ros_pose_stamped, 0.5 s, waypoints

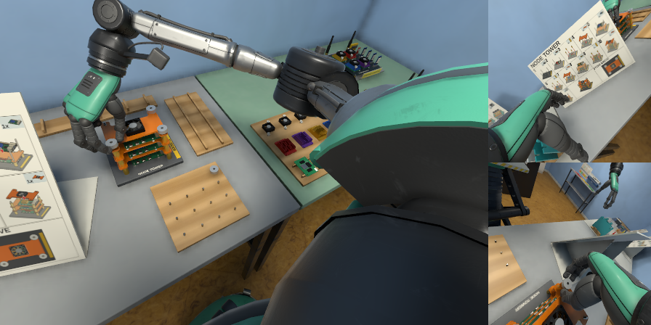R 507 -125 121, -1 2 -100, -23 97 2, 21, tips 15 28 124, 24 63 126, 6 65 125, -10 40 66, -21 39 59. L 383 372 213, 0 0 -100, -88 48 0, 96, tips 15 12 123, 21 -106 124, 4 -106 125, -13 -107 122, -28 -104 102. Base. Head -46 46. Camera 111 -58 484, 39 -50 -78, -71 -70 9
right_pose: {position: {x: 0.5070, y: -0.1253, z: 0.1208}, orientation: {x: 0.114, y: -0.993, z: -0.010, w: 0.003}}
right_gripper: {position: 0.0207}
right_thumb: {thumb_x: 0.0150, thumb_y: 0.0284, thumb_z: 0.1240}
right_index: {index_x: 0.0241, index_y: 0.0633, index_z: 0.1256}
right_middle: {middle_x: 0.0060, middle_y: 0.0649, middle_z: 0.1251}
right_ring: {ring_x: -0.0096, ring_y: 0.0405, ring_z: 0.0658}
right_little: {little_x: -0.0210, little_y: 0.0390, little_z: 0.0593}
left_pose: {position: {x: 0.3831, y: 0.3716, z: 0.2132}, orientation: {x: 0.512, y: -0.859, z: -0.001, w: 0.001}}
left_gripper: {position: 0.0960}
left_thumb: {thumb_x: 0.0151, thumb_y: 0.0120, thumb_z: 0.1231}
left_index: {index_x: 0.0211, index_y: -0.1057, index_z: 0.1242}
left_middle: {middle_x: 0.0040, middle_y: -0.1062, middle_z: 0.1253}
left_ring: {ring_x: -0.0125, ring_y: -0.1069, ring_z: 0.1215}
left_little: {little_x: -0.0281, little_y: -0.1044, little_z: 0.1022}
base: {forward: 0.0000, left: 0.0000, turn_left: 0.000}
head: {pan: -0.799, tilt: 0.804}

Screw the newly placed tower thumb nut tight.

right_pose: {position: {x: 0.5072, y: -0.1253, z: 0.1198}, orientation: {x: -0.156, y: -0.988, z: -0.005, w: -0.002}}
right_gripper: {position: 0.0110}
right_thumb: {thumb_x: 0.0159, thumb_y: 0.0351, thumb_z: 0.1227}
right_index: {index_x: 0.0231, index_y: 0.0569, index_z: 0.1242}
right_middle: {middle_x: 0.0061, middle_y: 0.0603, middle_z: 0.1237}
right_ring: {ring_x: -0.0096, ring_y: 0.0405, ring_z: 0.0638}
right_little: {little_x: -0.0209, little_y: 0.0397, little_z: 0.0585}
left_pose: {position: {x: 0.3833, y: 0.3718, z: 0.2131}, orientation: {x: 0.512, y: -0.859, z: -0.001, w: -0.003}}
base: {forward: 0.0001, left: 0.0001, turn_left: 0.001}
